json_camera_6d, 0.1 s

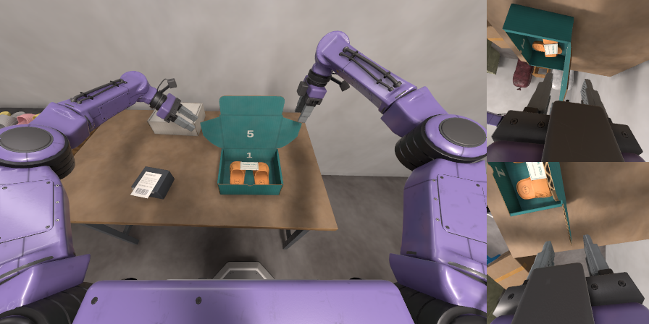R 218 -182 616, -12 60 79, 1 -80 61, 51. L -206 -159 655, 71 43 56, 1 -80 60, 50. Base. Head 0 53. Camera 673, 0 -61 -80
{"right": {"position": [0.218, -0.182, 0.616], "rotation": [-0.993, -0.080, -0.090, 0.009, -0.796, 0.605], "gripper": 0.051}, "left": {"position": [-0.206, -0.159, 0.655], "rotation": [-0.706, 0.420, 0.570, 0.013, -0.797, 0.603], "gripper": 0.050}, "base": [0.000, 0.000, 0.000], "head": [-0.001, 0.921]}

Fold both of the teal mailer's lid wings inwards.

{"right": {"position": [0.216, -0.170, 0.634], "rotation": [-0.993, -0.079, -0.091, 0.009, -0.801, 0.598], "gripper": 0.051}, "left": {"position": [-0.189, -0.148, 0.671], "rotation": [-0.706, 0.415, 0.573, 0.013, -0.802, 0.597], "gripper": 0.050}, "base": [0.000, 0.000, 0.000], "head": [-0.001, 0.921]}
